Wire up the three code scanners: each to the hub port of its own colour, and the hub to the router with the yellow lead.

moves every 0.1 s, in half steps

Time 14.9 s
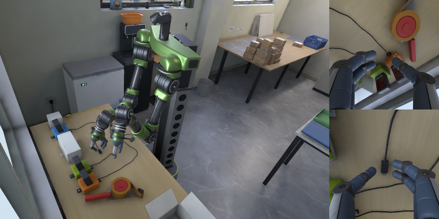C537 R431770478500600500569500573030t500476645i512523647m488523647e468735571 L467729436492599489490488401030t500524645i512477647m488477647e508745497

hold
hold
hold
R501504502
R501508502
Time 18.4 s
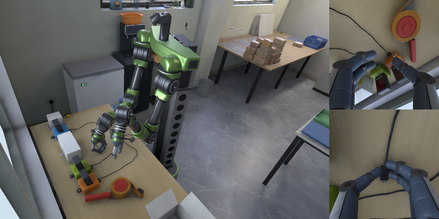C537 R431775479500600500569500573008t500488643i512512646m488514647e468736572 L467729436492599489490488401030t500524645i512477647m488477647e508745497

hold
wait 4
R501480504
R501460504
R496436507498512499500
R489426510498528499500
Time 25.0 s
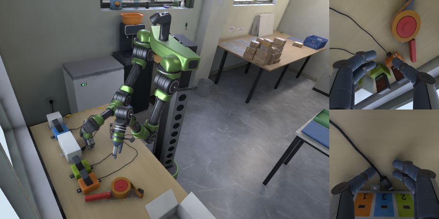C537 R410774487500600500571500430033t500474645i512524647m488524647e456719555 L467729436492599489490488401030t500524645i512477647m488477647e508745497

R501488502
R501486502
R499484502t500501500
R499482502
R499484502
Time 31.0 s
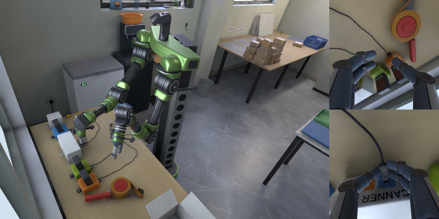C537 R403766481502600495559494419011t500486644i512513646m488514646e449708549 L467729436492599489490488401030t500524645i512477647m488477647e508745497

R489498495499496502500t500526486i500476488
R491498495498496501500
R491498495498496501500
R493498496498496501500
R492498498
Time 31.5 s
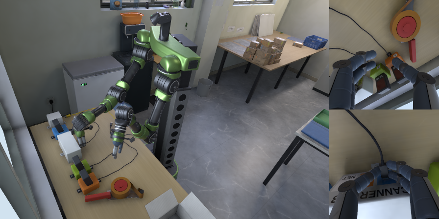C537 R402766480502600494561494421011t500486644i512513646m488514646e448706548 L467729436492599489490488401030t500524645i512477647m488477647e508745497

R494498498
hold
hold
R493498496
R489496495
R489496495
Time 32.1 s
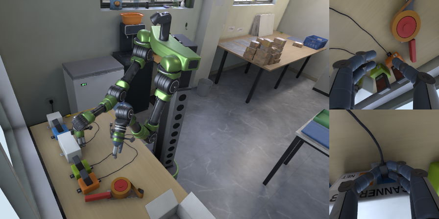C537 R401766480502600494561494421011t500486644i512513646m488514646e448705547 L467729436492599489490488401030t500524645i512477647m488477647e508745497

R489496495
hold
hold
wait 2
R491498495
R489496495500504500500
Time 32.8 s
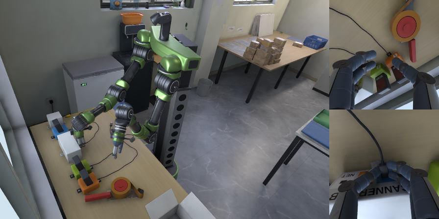C537 R401766479502600494562494421011t500486644i512513646m488514646e448704546 L467729436492599489490488401030t500524645i512477647m488477647e508745497

hold
Rt500527485i500477489
hold
hold
hold
R496498499
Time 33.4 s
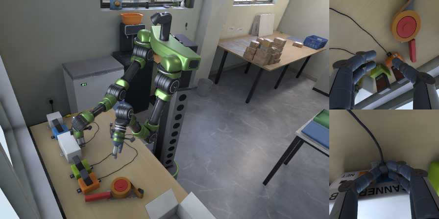C537 R401766479502600494561494421011t500486644i512513646m488514646e447702546 L467729436491599489490488401030t500524645i512477647m488477647e508745497

R501498502498506501500
R503498505
R503498505500506500500
R503498505500506500500
hold
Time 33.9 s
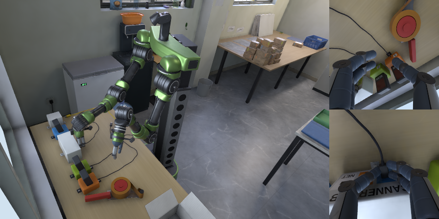C537 R401766479501600493560494420011t500486644i512513646m488514646e448705547 L467729436492599489490488401030t500524645i512477647m488477647e508745497

hold
hold
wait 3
R502496507502502499500
hold
hold
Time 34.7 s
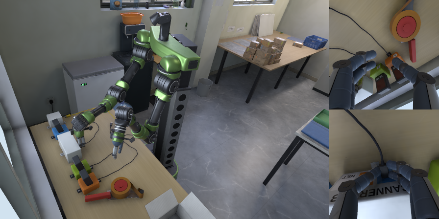C537 R401766479501600494559494419011t500486644i512513646m488515646e448705547 L467729436492599489490488401030t500524645i512477647m488477647e508745497

hold
Rt500521489i500482492m500482492
Rt500507497i500494498m500494498
R501498504t500499500i500501500m500501500
Rt500498500i500502500m500502500
Rt500497500i500503500m500503500
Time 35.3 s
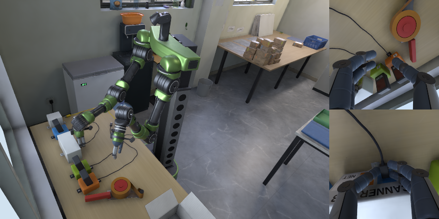C537 R401766480502600494559494419015t500484645i512515647m488517647e448705547 L467729436492599489490488401030t500524645i512477647m488477647e508745497

Rt500496500i500503500m500503500
Rt500492501i500508500m500506500
Rt500494501m500507500
Rm500507500
hold
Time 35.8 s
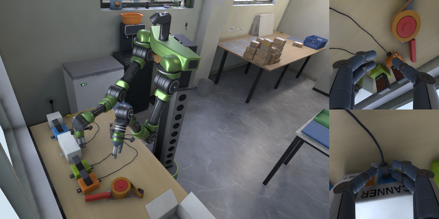C537 R401766480502600494558494419029t500477645i512523647m488522647e448705547 L467729436492599489490488401030t500524645i512477647m488477647e508745497

R501496502t500499500m500504500
R502492501502500501500
R504486499506500502500
hold
R504490499
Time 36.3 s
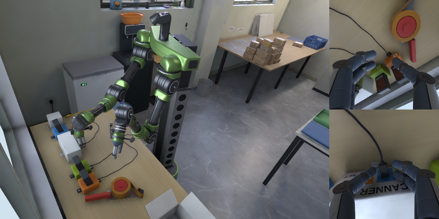C537 R401765479501600496559496419032t500476645i512524647m488525647e448703546 L467729436492599489490488401030t500524645i512477647m488477647e508745497

Rm500501500
hold
Rm500499500
hold
Rt500504500i500495500m500497500
R501498504498494499500t500505500i500494500m500496500
R502500507497486497500i500494500m500495500
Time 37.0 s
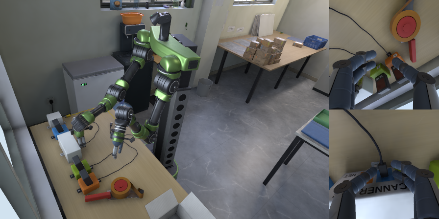C537 R401765479501600497559497419026t500479645i512520647m488523647e448702545 L467729436492599489490488401030t500524645i512477647m488477647e508745497

R502504509493478496500t500505500i500494499m500495500
R503506511493474494500t500505500i500494499m500495500
R503506511493472494500t500505500i500494500m500495500
R504504509493476496500t500502500i500495500m500495500
R502502507495482497500t500499500i500501500m500495500
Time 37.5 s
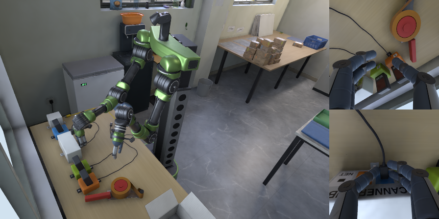C537 R402766480505600493571492430014t500484646i512514647m488516647e449710550 L467729436492599489490488401030t500524645i512477647m488477647e508745497

Rm500495500
Rt500506498i500495498m500497499
Rt500518492i500486495m500489495
Rt500519492i500484494m500487494
Rt500518491i500486494m500485493
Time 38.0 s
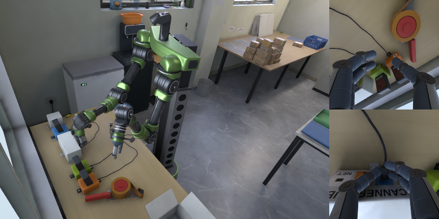C537 R402766480506599492574490433008t500487644i512509645m488514647e449711551 L467729436492599489490488401030t500524645i512477647m488477647e508745497

Rt500519491i500486494m500484493
hold
R501498502i500488495
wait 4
R500498500
hold
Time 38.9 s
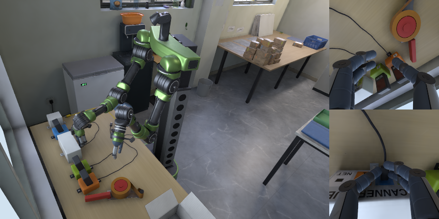C537 R402766481507599492574490433007t500487644i512507645m488514646e449711551 L467729436492599489490488401030t500524645i512477647m488477647e508745497

hold
Rt500522489i500486494m500482492
R500498500t500524487i500484492m500480491
Rt500527485i500482491m500478490
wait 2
R499498498
R495498497
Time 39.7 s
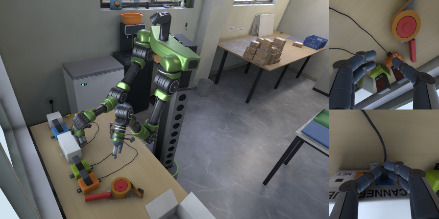C537 R402766480507599493574490433006t500488644i512508645m488514646e449711551 L467729436492599489490488401030t500524645i512477647m488477647e508745497

R493498494
R490496491
R488496491
R487496488
hold
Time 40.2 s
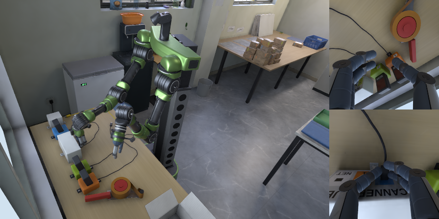C537 R401766480508599493574490433006t500488644i512508645m488514646e448709550 L468729437491599489490488401030t500524645i512477647m488477647e508745497

hold
hold
hold
R486498490
R485498488
hold
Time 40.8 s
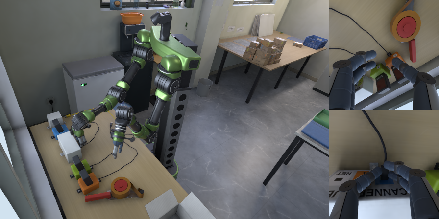C537 R401766480508599493574490433006t500488644i512508645m488514646e448708549 L468729437491599489490488401030t500524645i512477647m488477647e508745497

hold
hold
hold
R493498494
R502498501
R503498503
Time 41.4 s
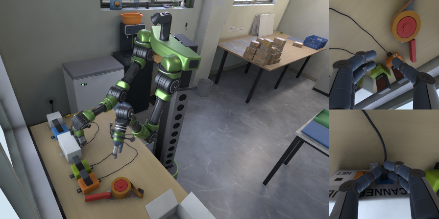C537 R401766480508599493574490433006t500488644i512508645m488514646e448708549 L468729437491599489490488401030t500524645i512477647m488477647e508745497

R505498503
hold
hold
hold
hold
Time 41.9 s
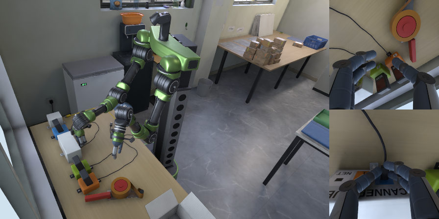C537 R402766480507599492573490433006t500487644i512508645m488514646e449711551 L467729436492599489490488401030t500524645i512477647m488477647e508745497

hold
Rt500526485
Rt500518491i500489495m500485493
R504494499505500505500t500502498i500504500m500499498
R509490498509500506500t500490501i500514502m500508500
R509488498t500488501i500517502m500510500
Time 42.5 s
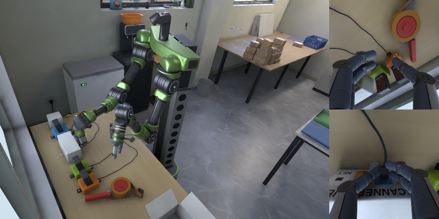C537 R402766480505600495574493433016t500482645i512514645m488517646e450710550 L467729436492599489490488401030t500524645i512477647m488477647e508745497

R506490500505500505500t500488501i500515502m500510501
Rt500494501i500507501m500505501
Rt500499500i500501500m500501500
hold
hold
Rt500501500
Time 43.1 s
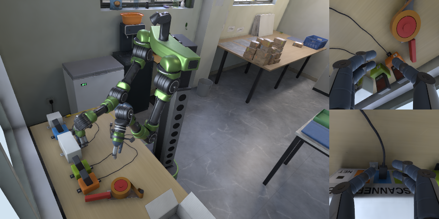C537 R402765480503600496574495433032t500475645i512523646m488524646e450709549 L467729436492599489490488401030t500524645i512477647m488477647e508745497

R501490502e498490499 L501492502e498492499
R501480504e498478499 L501480502e498482499
R501464504e498462499 L501464502e498466499
R501448504e498448499 L501446502e497452497
R501432502e499440498 L501432502e494440492
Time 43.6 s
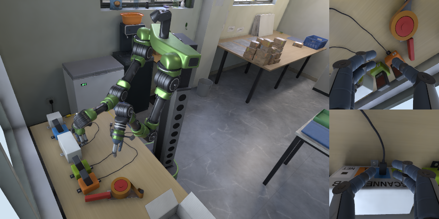C537 R402759480503600496574495433031t500476645i512523646m488523646e450705549 L467724436492599489490488401030t500524645i512477647m488477647e508742497

R501426502e497436497 L501426502e490436491
R501428502e497436497 L501430502e493438494
R501434502e497436497 L501434502e497440497
R501438502e499436498 L501438504e498440499
R501438502e499436498 L501438504e498440499
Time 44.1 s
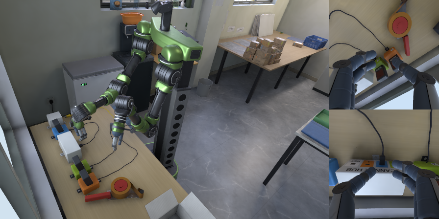C537 R402747480503600496574495433031t500476645i512523646m488523646e450694549 L467711436492599489490488401030t500524645i512477647m488477647e507730496

R501442504e499438498 L501442504e501442502
R501440504e499438498 L501440502e500440500
R501442504e498436499 L501442502e500440500
R501440502e499436498 L501440502e500440500
R501440502e499436498 L501440502e500440500
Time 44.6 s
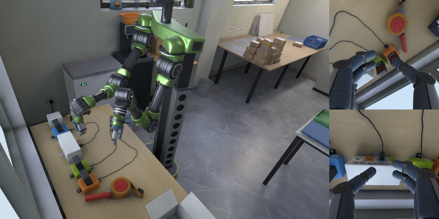C537 R402736480503600496574495433031t500476645i512523646m488523646e450683549 L467700436492599489490488401030t500524645i512477647m488477647e507719496

R501440502e499436498 L501440502e500440500
R501442502e499436498 L501442502e501442502
R501450504e499436498 L501450502e506444508
R501464504e499450498 L501464504e506458508
hold
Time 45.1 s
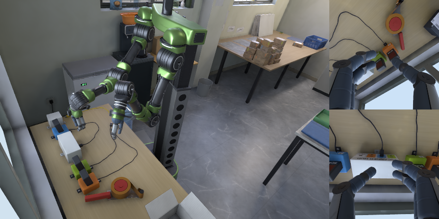C537 R402726480503600496574495433031t500476645i512523646m488523646e450672549 L467691436492599489490488401030t500524645i512477647m488477647e508708497

hold
R501496502 L501496502
hold
hold
hold
R500496515 L497506520500506500500
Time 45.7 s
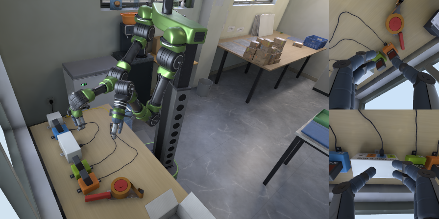C537 R402726480503600496574495433031t500476645i512523646m488523646e450670549 L467690436492599489490488401030t500524645i512477647m488477647e508707497

R499496529500498500500 L492520537501512498500
R496496545 L485536562499522496500
R493496556 L480548582499528496500
R492496568500498500500 L474558599499536496500
R490496576502496501500 L472568613500540494500
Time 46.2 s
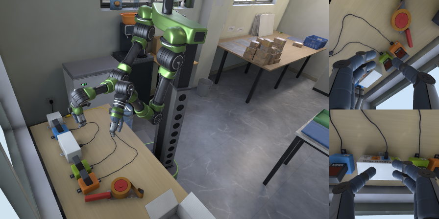C537 R401726487503600496574495433031t500476645i512523646m488523646e451678555 L464697447493599490477488403030t500524645i512477647m488477647e514709507

R489496586 L470574618500544494500
R490496592501494502500 L469578622502546494500
R488498598 L469578624502546494500
R490498601501494502500 L468578626502546494500
R487496602 L468578626502546494500
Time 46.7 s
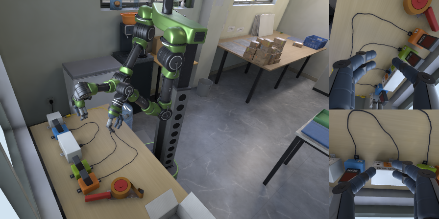C537 R399725503502600497577496436031t500476645i512523646m488523646e453689567 L458712469495600492450490414030t500524645i512477647m488477647e530711520

R487496602502496501500 L469578624502546494500
R487496602502496501500 L467578624503546495500
R487496602502494501500 L467578624503546497500
R488496600 L467580624503546497500
R488496600502494501500 L469580624503546497500
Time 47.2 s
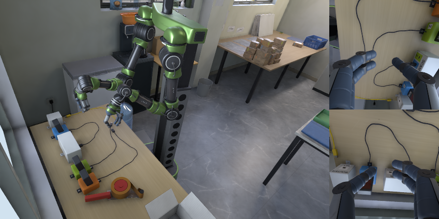C537 R396725522502600497579497438031t500476645i512523646m488523646e455698580 L451727492496600494426493433030t500524645i512477647m488477647e542710521

R488496600 L469580624503546497500
R487496602502494501500 L469578624503546497500
R487496602 L467578624503546497500
R487498602501494502500 L467578624503546497500
R488498600 L466578626505546497500
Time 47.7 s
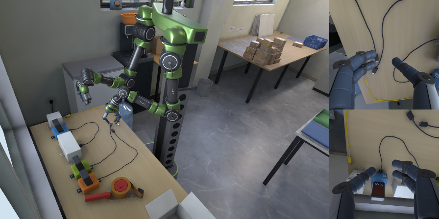C537 R393724541501600498581498441031t500476645i512523646m488523646e458703591 L444742516498600496409496458030t500524645i512477647m488477647e544710517

R488498598503496503500 L467580624505546497500
R490496592504496501500 L467580624505546497500
R492496585504496501500 L469580618505544497500
R493496575502496501500 L473582602505538497500
R493496566 L478582583504530499500
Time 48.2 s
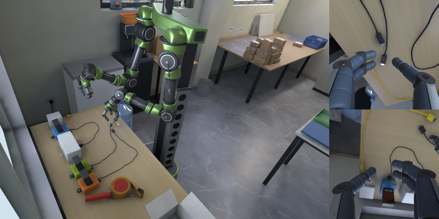C537 R390724559501600499582499443031t500476645i512523646m488523646e462707600 L438758538500600499401500487030t500524645i512477647m488477647e537711516

R494498554 L486578552502520499500
R496498545502498501500 L494566530
R499498529 L499546510
hold
hold
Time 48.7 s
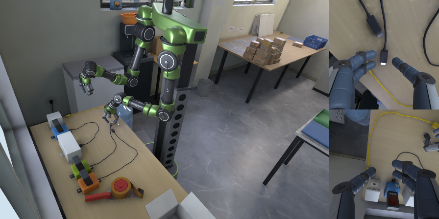C537 R389724567500600500583500444031t500476645i512523646m488523646e463708604 L436770545501600499400500495030t500524645i512477647m488477647e534711516

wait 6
R502500499 L500500500
hold
hold
hold
L502500501
L504504501
L504508499
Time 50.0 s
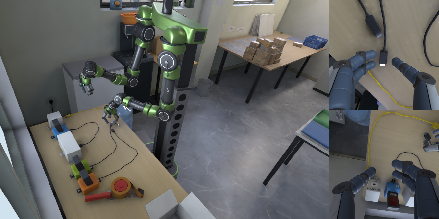C537 R389724567500600500583500444031t500476645i512523646m488523646e463708604 L436770545500600500400500495030t500524645i512477647m488477647e534711516

L504512499
L504514501501500502500
L504514501
L504514501
L502514501
